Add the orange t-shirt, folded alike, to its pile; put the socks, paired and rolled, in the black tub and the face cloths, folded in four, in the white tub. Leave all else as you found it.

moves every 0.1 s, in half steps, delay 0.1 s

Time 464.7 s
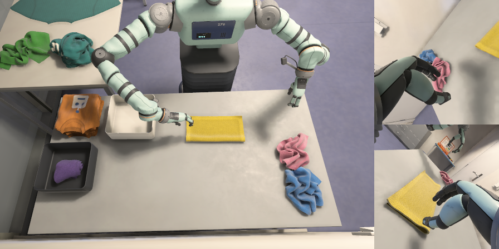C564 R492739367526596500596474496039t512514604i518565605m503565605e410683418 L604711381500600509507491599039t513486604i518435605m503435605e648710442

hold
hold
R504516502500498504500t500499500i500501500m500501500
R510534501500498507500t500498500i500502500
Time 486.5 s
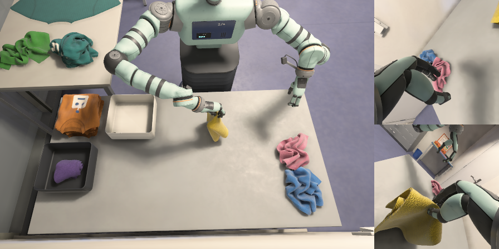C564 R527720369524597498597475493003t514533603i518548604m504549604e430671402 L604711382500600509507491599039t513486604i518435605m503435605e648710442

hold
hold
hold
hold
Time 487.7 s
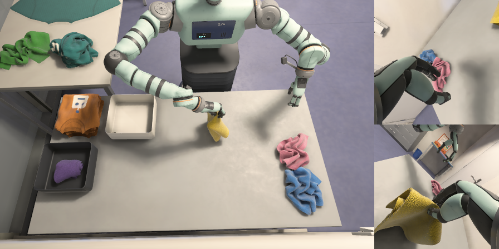C564 R527720369524597498597475493003t514533603i518548604m504549604e430671402 L604711382500600509507491599039t513486604i518435605m503435605e648710442

hold
hold
hold
hold
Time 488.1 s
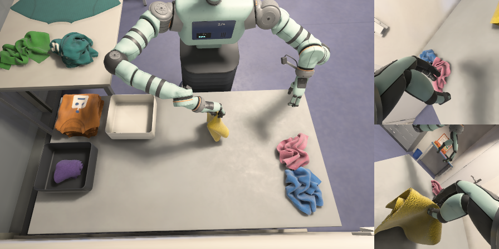C564 R527720369524597498597475493003t514533603i518548604m504549604e430671402 L604711382500600509507491599039t513486604i518435605m503435605e648710442

hold
hold
hold
hold
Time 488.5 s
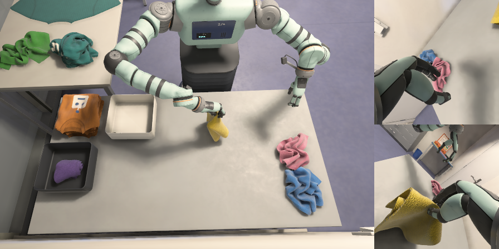C564 R527720369524597498597475493003t514533603i518548604m504549604e430671402 L604711382500600509507491599039t513486604i518435605m503435605e648710442

hold
hold
hold
hold
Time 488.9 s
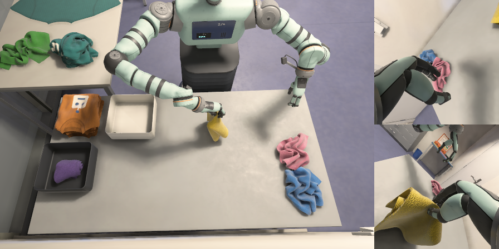C564 R527720369524597498597475493003t514533603i518548604m504549604e430671402 L604711382500600509507491599039t513486604i518435605m503435605e648710442

hold
hold
hold
hold
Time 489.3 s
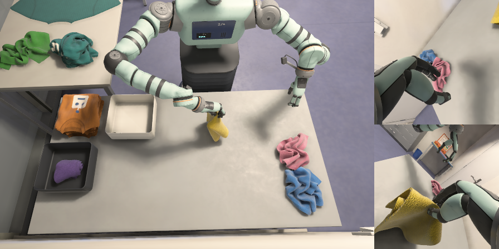C564 R527720369524597498597475493003t514533603i518548604m504549604e430671402 L604711382500600509507491599039t513486604i518435605m503435605e648710442

hold
R534494503
R566490503499498503500
R574490504499496503500
R567492505501496502500
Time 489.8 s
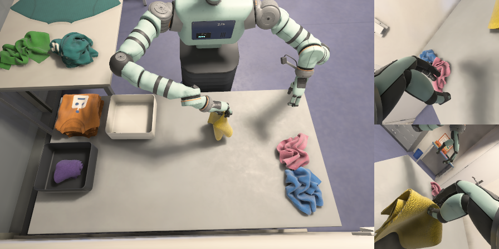C564 R538720369523597499597477495002t514533603i518548604m504549604e440670397 L604711382500600509507491599039t513486604i518435605m503435605e648710442

R556494505500496500500e556494482
R544494505498496501500e548496487
R534494503e538502490
R527494503498498501500
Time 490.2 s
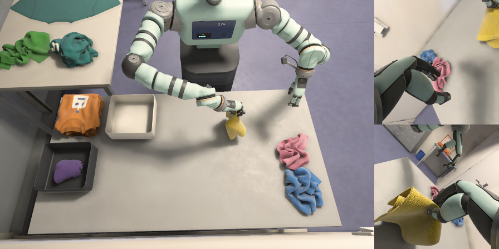C564 R549719369522598500598478497002t514533603i518548604m504549604e450669394 L605711382500600509507491599039t513486604i518435605m503435605e648710442

R518496503500496500500
R508496502500496500500
R497500502
R488504502
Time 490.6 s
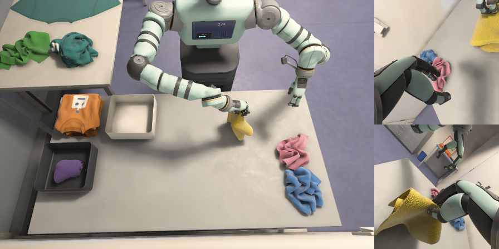C564 R552719369521598500598479500002t514533603i518548604m504549604e452670394 L605711382500600509507491599039t513486604i518435605m503435605e648710442

R476510502
R469512502
R466514501
R464514502
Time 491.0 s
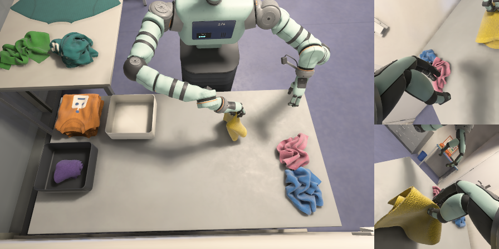C564 R546722369522598500598478500002t514533603i518548604m504549604e447672395 L605711382500600509507491599039t513486604i518435605m503435605e648710442

R463512500
R463510500
R460510502501500497500
R458508503
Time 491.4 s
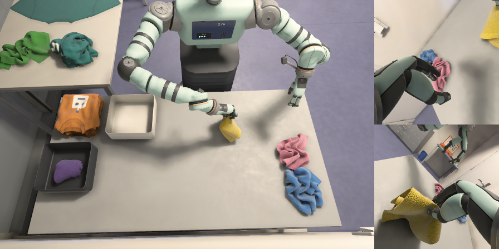C564 R538725369522597500597478500002t514533603i518548604m504549604e440675397 L605711382500600509507491599039t513486604i518435605m503435605e648710442

R460510502501500497500e469514513
R462512501e470514512
R462514501500500496500e470522515
R462516501499498494500e468528516
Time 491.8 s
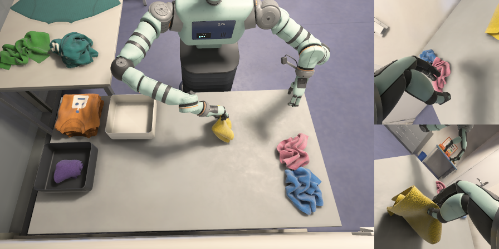C564 R530729369525597500597475500002t514533603i518548604m504549604e433679400 L605711382500600509507491599039t513486604i518435605m503435605e648710442

R462518501499498494500
R462522501501500495500
R466522501501500495500
R469524502500500493500
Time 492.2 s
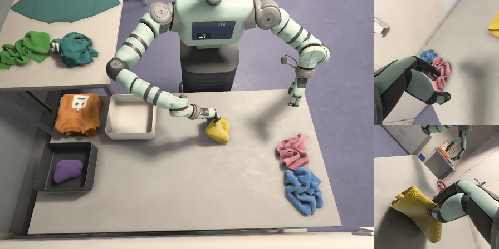C564 R522734369529596500596471500002t514533603i518548604m504549604e426685404 L604711382500600509507491599039t513486604i518435605m503435605e648710442

R469526502500500493500
R470526501499500494500
R473524502500500496500
R476526502500500496500m500495498
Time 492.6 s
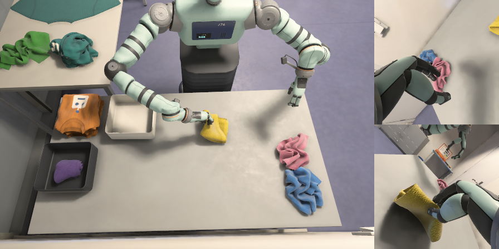C564 R516740369534594500594466500002t514533603i518548604m504549604e422692409 L604711382500600509507491599039t513486604i518435605m503435605e648710442

R478526501499500494500
R480526502500500493500
R489516501
R497502502
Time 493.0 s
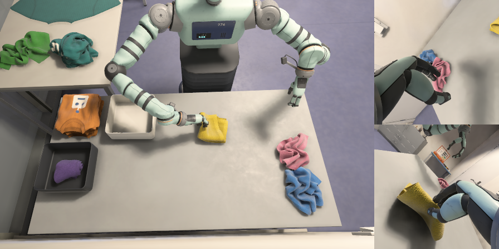C564 R512745368538593500593462500002t514533603i518548604m503549604e420698412 L604711382500600509507491599039t513486604i518435605m503435605e648710442

hold
hold
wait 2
R497512502499500498500
R492526502
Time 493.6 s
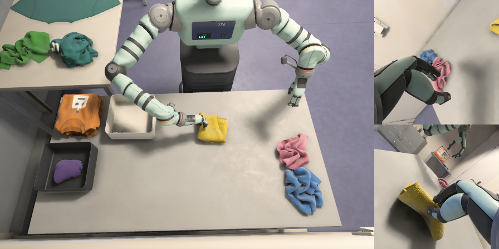C564 R512746368538593500593462500002t514533603i518548604m503549604e420699412 L604711382500600509507491599039t513486604i518435605m503435605e648710442

R489528501499500498500e504520507
R489524501500500496500e504518507
R492518502e501518506
R494512501
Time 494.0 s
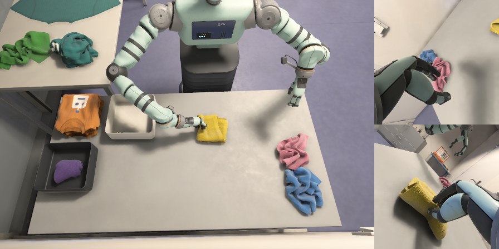C564 R510752369540592500592460500002t514533603i518548604m503549604e420703414 L604711382500600509507491599039t513486604i518435605m503435605e648710442

R496502500t500510497i499493498m500497499
R495496503t499500500i499500500m500501500
R495496503499500503500t499491502i500506501m500506501
R497496502t499493502i500504501m500504501
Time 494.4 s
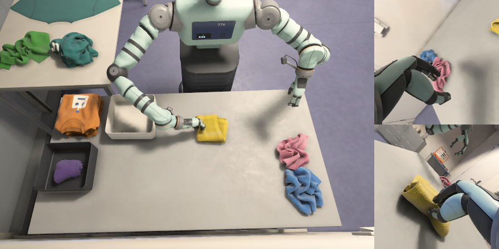C564 R509753369540592500592460500004t514532603i518549605m503550605e419703414 L604711382500600509507491599039t513486604i518435605m503435605e648710442

R497494502499500503500t499487501i500510501m501509501
R494494501500502504500t499496500i500503500m500502500
R492490502501506506500t500493500i500506500m500506500
R490486506501508509500t500500499i500500499m500500499
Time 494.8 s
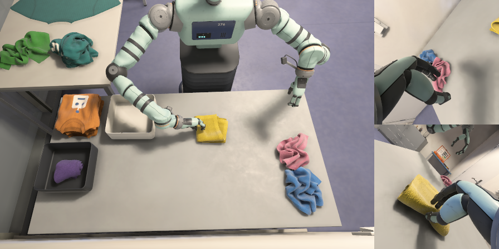C564 R508753369537593500593463500022t513522605i518556606m504556606e419702414 L604711382500600509507491599039t513486604i518435605m503435605e648710442

R490480510500510512500t500495500i500506500m500506500
R486474512500510512500t500499500i500501500m500501500
R487470514501510511500t500494500i500506500m500506500
R488468516501510511500t500498500i500502500m500502500
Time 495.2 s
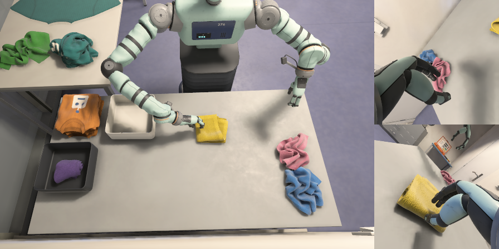C564 R505749370529596498595471492028t513519605i518560605m503560605e415691414 L604711382500600509507491599039t513486604i518435605m503435605e648710442

R491470517501510511500t500494500i500505500m500505500
R494470517502510512500t500496500
R498472517502516512500i500503500e503440494
R501474518503524510500e504434495
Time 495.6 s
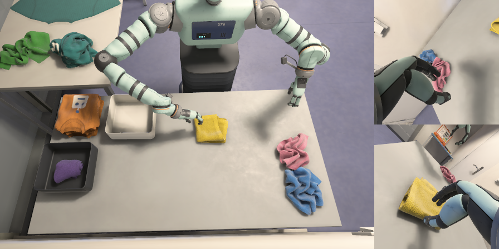C564 R503743373520598497596480483038t512514605i518564605m503565605e414679414 L604711382500600509507491599039t513486604i518435605m503435605e648710442

R505474520504526507500e510438494
R505474520505526509500
R506474522505526509500
R508476523505526509500
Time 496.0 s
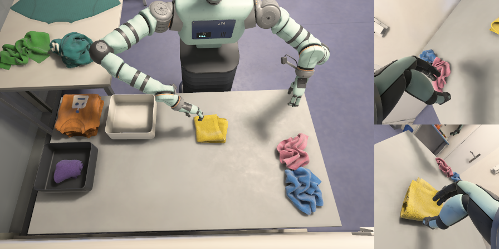C564 R504738377513599496592487464039t512513604i518565605m503565605e415667414 L604711382500600509507491599039t513486604i518435605m503435605e648711442

R510474522504526507500
R511474524504528507500
R512474525505528509500
R515474526505526509500
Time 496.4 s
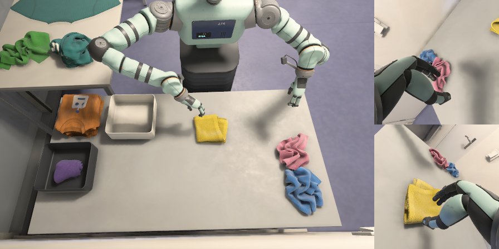C564 R506733382506600497584493446039t512513604i518565605m503565605e416665413 L604711382500600509507491599039t513486604i518435605m503435605e648711442

R518476527504526507500
R517476525504526507500
R512484516503516505500
hold
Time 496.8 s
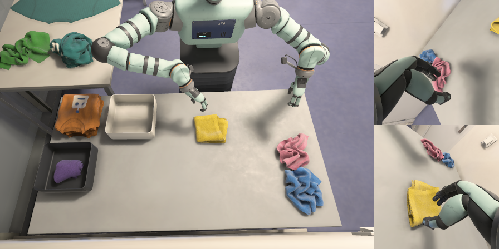C564 R509728387500600500572500431039t512513604i518565605m503565605e421662409 L604711382500600509507491599039t513486604i518435605m503435605e648711442

hold
hold
R518504492499490498500t500498500i500502500m500502500
R541512483500480500500
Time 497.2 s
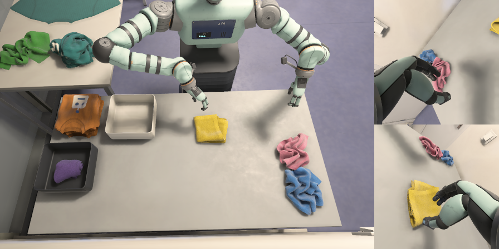C564 R510728387500600500573500431039t512513604i518565605m503565605e423663408 L604711382500600509507491599039t513486604i518435605m503435605e648711442

R548516479500478500500t500497500i500503500m500503500e544510468
R546516480499478498500
R541516483499478498500t500497500i500503500m500503500
R538516485500478500500
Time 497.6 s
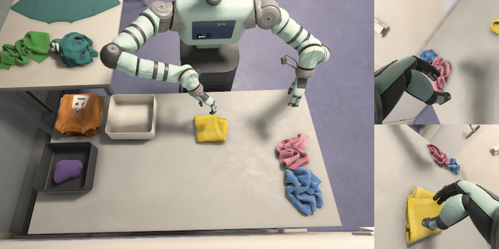C564 R520732382500600500583500445045t512511604i518568605m503568605e431665402 L605711382500600509507491599039t513486604i518435605m503435605e648710442

R534516487500478500500t500497500i500503500m500503500
R531516487499476498500
R530518488499478498500t501497500i500503500m500503500
R526520490500478500500
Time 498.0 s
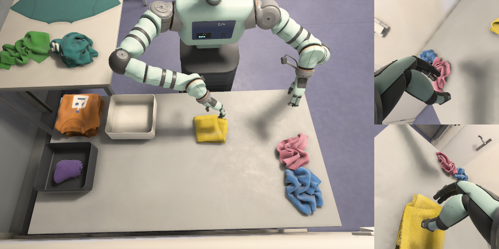C564 R528737379500600500592500460050t512508605i518571605m503571605e439668398 L605711382500600509507491599039t513486604i518435605m503435605e648710442

R518520492500478500500t500497500i500503500m500503500
R515518494499478498500
R510518497499478498500t500497500i500503500m500503500
R504518500500478500500
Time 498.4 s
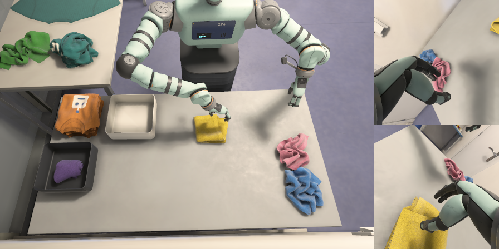C564 R533742376500600500597500476056t513505605i518574605m503574605e443672396 L605711382500600509507491599039t513486604i518435605m503435605e648710442

R501520502498486501500t500498500
R501520502499496503500
R499522503500500504500
R499522503500500504500
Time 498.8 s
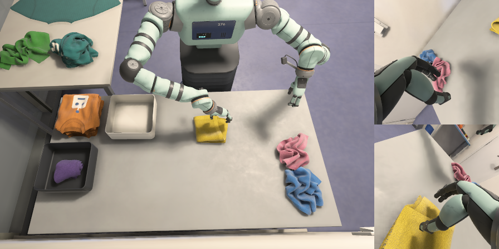C564 R533746376499600500599501484060t513503605i518576605m503576605e444675395 L605711382500600509507491599039t513486604i518435605m503435605e648710442

R499524503
R499524503500500504500
R498524501
R499522503499500503500
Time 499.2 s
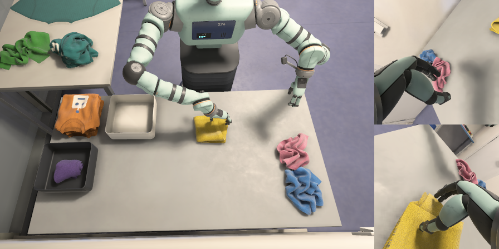C564 R533752376496600501599504485060t513503605i518576605m503576605e447678395 L605711382500600509507491599039t513486604i518435605m503435605e648710442

R499512503
hold
hold
R501498502501500502500t500502500i500498500m500498500
